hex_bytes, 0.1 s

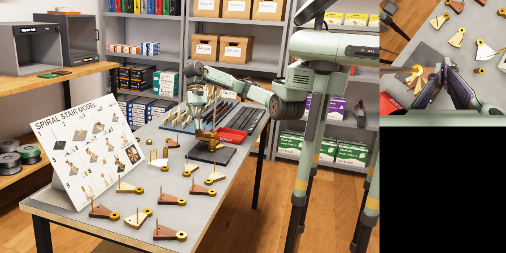R 56 469 1308, 11 86 -49, -98 0 -21, 3. Base. Camera 604, 1 34 94, 100 -4 0

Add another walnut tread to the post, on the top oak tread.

7EC7F981F8018027F2FFE800800800
